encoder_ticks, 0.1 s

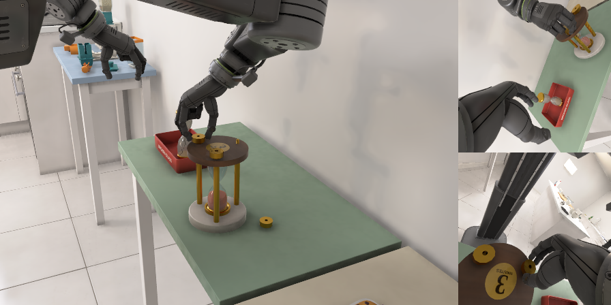R joints 73 26 -100 81 116 -71 -96, 432 -50 177, 0 0 -100, -78 63 0, 24, tips 13 20 105, 20 57 105, 6 56 106, -9 34 55, -18 33 50. L joints 68 69 -93 133 30 -55 36, 437 208 244, 20 24 -95, -77 64 0, 50, tips 13 -7 105, 20 -71 106, 5 -70 105, -8 -34 56, -18 -32 50. Torso joints 930. Base. Camera -127 -685 533, 65 63 -42, 70 -71 1
2884,2347,915,2973,3373,1243,955,24,13,20,105,20,57,105,6,56,106,-9,34,55,-18,33,50,2816,2834,988,3566,2388,1419,2460,50,13,-7,105,20,-71,106,5,-70,105,-8,-34,56,-18,-32,50,930,0,0,2048

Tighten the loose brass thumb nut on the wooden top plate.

2879,2345,914,2967,3369,1245,950,6,14,29,103,20,54,105,5,53,104,-9,34,53,-17,33,48,2816,2835,988,3566,2387,1419,2460,51,13,-8,105,20,-70,105,5,-70,105,-8,-34,56,-18,-32,50,930,0,0,2048
